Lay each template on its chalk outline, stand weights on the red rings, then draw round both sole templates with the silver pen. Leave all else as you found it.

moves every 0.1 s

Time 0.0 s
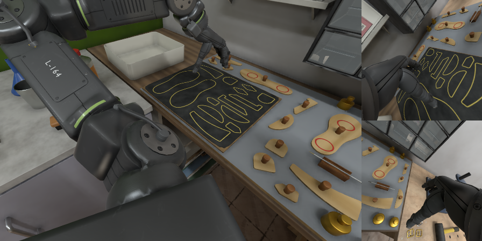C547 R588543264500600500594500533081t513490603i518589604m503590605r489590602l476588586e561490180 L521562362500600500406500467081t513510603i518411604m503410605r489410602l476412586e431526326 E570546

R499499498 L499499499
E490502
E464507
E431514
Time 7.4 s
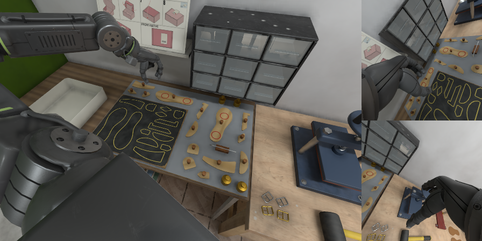C553 R588566287507599512556486582081t513490603i518589604m503590605r489590602l476588586e605510195 L477594366500600500425499434034t513485605i520438606m505438605r491466555l482467550e398536308 E540552

R552539446508493494500e527593419 L567546471501510500500i500502500
R550533439508493495500e507599408 L568538463501510499500t501487497i500507498m500507498r500500499l500500499
R548527432508494495500 L568533457500509499500t500497500i501500500m500501500r501500500l501500500
R543520427507495496500 L568530454500508499500i500499500r500500501
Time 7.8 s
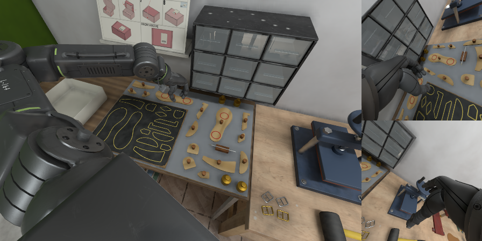C553 R605578269512597522547475585081t513490603i518589604m503590605r489590602l476588586e609542165 L499608355500600500418500443022t513477604i520443605m505443604r492466555l482467550e407555322 E540552

R538514424507495496500 L566529453500508500500r500500501l500500501
R530509430505496497500 L559526458500507500500i500499500e552560521
R524505440504497497500e443556456 L550522465501505500500e548549514
R515502461 L533514477e533528509
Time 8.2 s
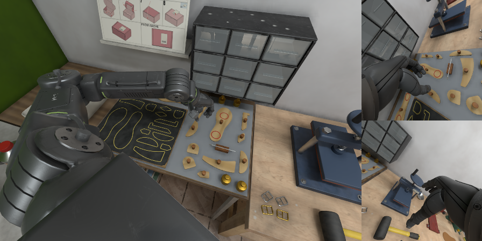C553 R617582246514594530541467585081t513490603i518589604m503590605r489590602l476588586e589567141 L520618342499600500414499450028t513481605i520440605m505440605r492466556l482467550e424577331 E540552

R507500480501499499500 Le517516503
R501499494 L505502497500501499500
hold
hold
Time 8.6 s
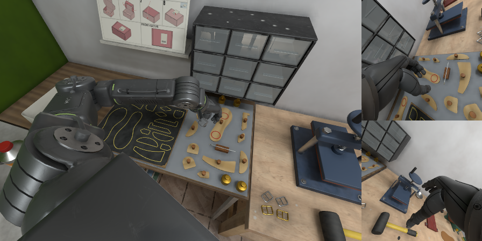C553 R619583241515594531540466585081t513490603i518589604m503590605r489590602l476588586e584572138 L525620338500600500413500451028t513481605i520440605m505440605r492466556l482467551e429581331 E540552

L498499499
hold
hold
R499499499
R499498499
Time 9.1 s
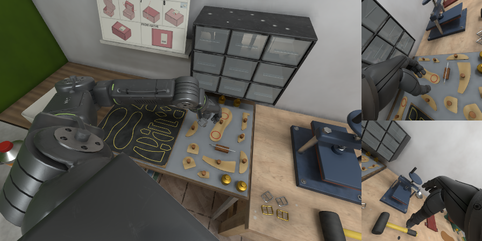C553 R619582241515594531540466585081t513490603i518589604m503590605r489590602l476588586e585572139 L525620338500600500413500451028t513481605i520440605m505440605r492466556l482467551e428581331 E540552

hold
hold
hold
hold
B499507503
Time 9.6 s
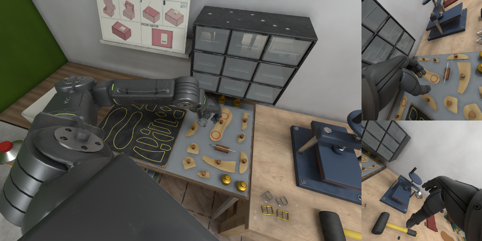C553 R619582241515594531540466585081t513490603i518589604m503590605r489590602l476588586e585572139 L525620338500600500413500451028t513481605i520440605m505440605r492466556l482467551e428581331 E540552

B498519509
R496499501500500500500 B497534515
B496546520
B495555524
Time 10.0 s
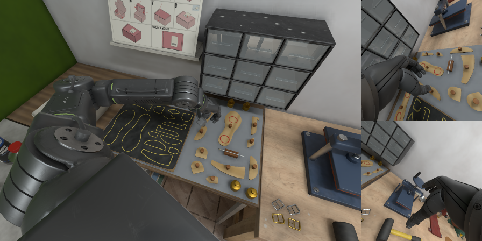C553 R618583242514594531540466585081t513490603i518589604m503590605r489590602l476588586e583571141 L523619339500600501413500451028t513481605i520440605m505440605r492466556l482467551e425580333 E540552

B494558526
B494555525
B495549522
B496538517
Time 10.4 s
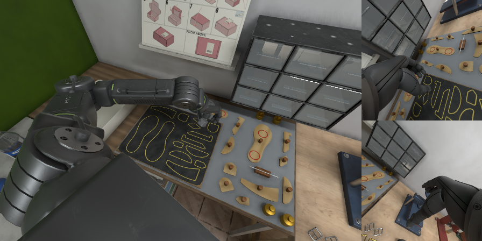C553 R619582240515594531540466585081t513490603i518589604m503590605r489590602l476588586e586572137 L525620338500600500413500451028t513481605i520440605m505440605r492466556l482467551e430580330 E540552

B497525511
hold
hold
hold
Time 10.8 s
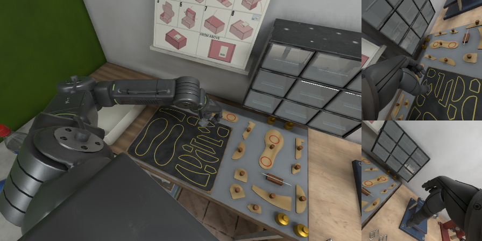C553 R620582240515594531540466585081t513490603i518589604m503590605r489590602l476588586e586572137 L525620338500600500413500451028t513481605i520440605m505440605r492466556l482467551e430581331 E540552

hold
hold
hold
R496499501 L496501501
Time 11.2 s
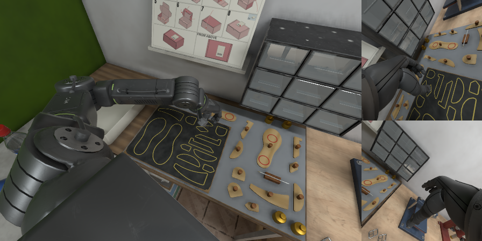C553 R619582241515594531540466585081t513490603i518589604m503590605r489590602l476588586e584572139 L524620338500600500413500451028t513481605i520440605m505440605r492466556l482467551e428580332 E540552

R498504500e501505500 L499505500e501506500
R500513498e501513500 L500513499e501514500
R501523498e501522500 L501522498e500523500
R500530499e500527500 L500529499e500528500
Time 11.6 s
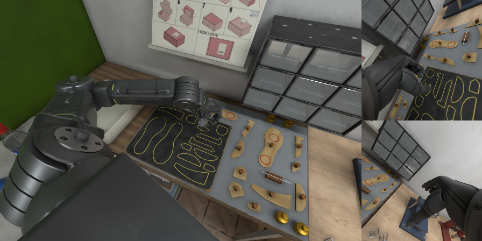C553 R619582241515594531540466585081t513490603i518589604m503590605r489590602l476588586e584571139 L525620338500600500413500451028t513481605i520440605m505440605r492466556l482467551e428581331 E540552

R499534500e499529499 L499533499e500531499
R498532500e499529499 L498533500e500530499
R498530499e499528500 L498530500e500529499
R498525499e501527500 L499526499e500527500
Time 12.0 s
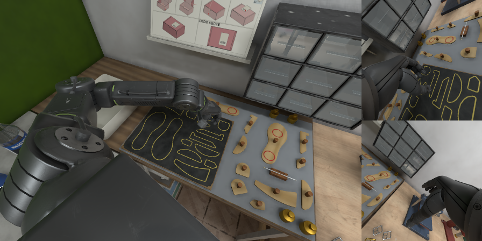C553 R619584241515594531540466585081t513490603i518589604m503590605r489590602l476588586e584572138 L525621338500600500413500451028t513481605i520440605m505440605r492466556l482467551e428581331 E540552

R499519499e503526502 L499519499e501525501
hold
hold
hold
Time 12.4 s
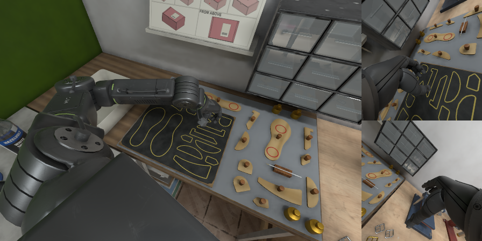C553 R619582241515594531540466585081t513490603i518589604m503590605r489590602l476588586e585572139 L524619338500600500413500451028t513481605i520440605m505440605r492466556l482467551e428580331 E540552

hold
hold
hold
L502501500
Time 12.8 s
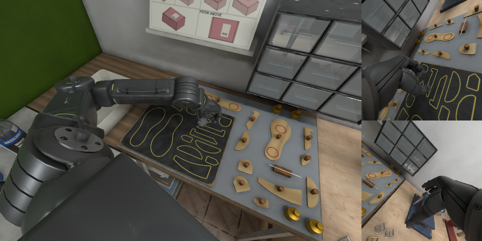C553 R619582241515594531540466585081t513490603i518589604m503590605r489590602l476588586e585572139 L525620338500600500413500451028t513481605i520440605m505440605r492466556l482467551e428581331 E540552

L515505501501496499500t500501500i500499500m500499500
R499500499 L531511503501492498500
L550517505503485496500
L564521507504480495500
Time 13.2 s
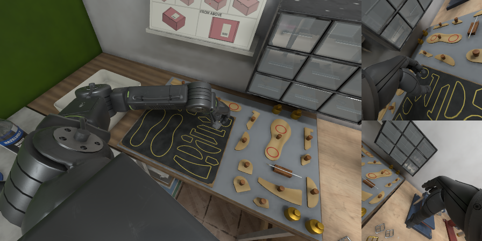C553 R619582241515594531540466585081t513490603i518589604m503590605r489590602l476588586e585572139 L536624340502600502419503442030t513482605i520439605m505439605r492466556l482467551e438587332 E540552

L572524507506475494500
L575525508506473494500
L575526510507472494500e585528479
L572526516508474494500e583518476
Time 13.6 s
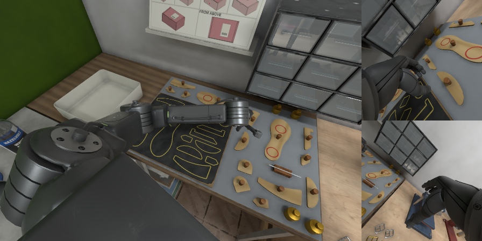C553 R619582241515594531540466585081t513490603i518589604m503590605r489590602l476588586e584572138 L561632344507599509440511420030t513482605i520439605m505439605r492466556l482467551e464601328 E540552

L562525530508478495500e572506480
L549523545506483496500e560496484
L534517550504489497500e545489491
L523511545e533487495
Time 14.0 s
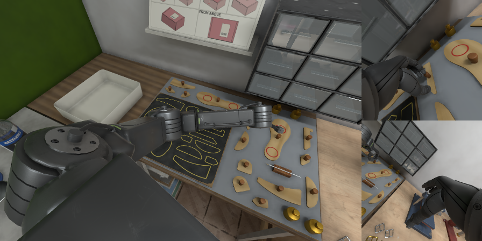C553 R619582241515594531540466585081t513490603i518589604m503590605r489590602l476588586e584572139 L577640357508598516457518412030t513482605i520439605m505439605r492466556l482467551e486601322 E540552

L512505529
hold
L500499505
hold
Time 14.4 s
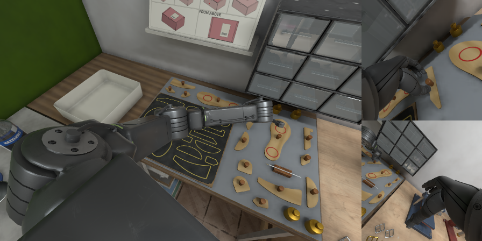C553 R619582241515594531540466585081t513490603i518589604m503590605r489590602l476588586e584572138 L580640363508598517458519411030t513482605i520439605m505439605r492466556l482467551e491598321 E540552

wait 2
L498500500
hold
L497500499
hold
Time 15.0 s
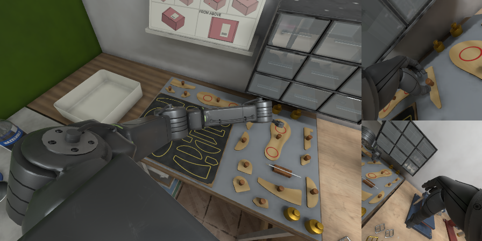C553 R619582241515594531540466585081t513490603i518589604m503590605r489590602l476588586e584572138 L580641363508598517458519411030t513482605i520439605m505439605r492466556l482467551e490598321 E540552

hold
hold
L500506501t500496500i500503500m500503500
L501512501t500494500i500505500m500505500
L501515501t500494500m500505500
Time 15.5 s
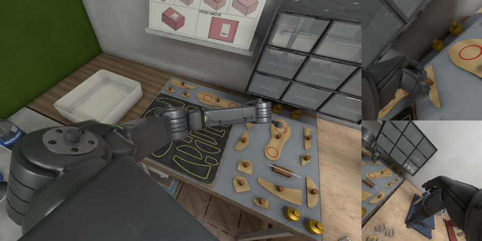C553 R619582241515594531540466585081t513490603i518589604m503590605r489590602l476588586e584572138 L580642363508598517458519411025t513479605i520442605m505442605r492466556l482467551e491599321 E540552

L501512501t500495500i500505500m500505500
Lt500495500i500505500m500505500
Lt500495500i500505500m500505500
Lt500495500i500505500m500505500
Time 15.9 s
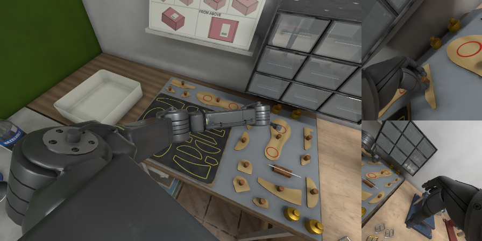C553 R619582241515594531540466585081t513490603i518589604m503590605r489590602l476588586e584572138 L581646363508598517458519411013t513473605i520448605m505447606r492466556l482467551e492599320 E540552

Lt500500499i500505500m500501500
Lt500496499i499502500m500502499
Lt500491497i499503499m500504498r500500498l501500498
Lt501490497
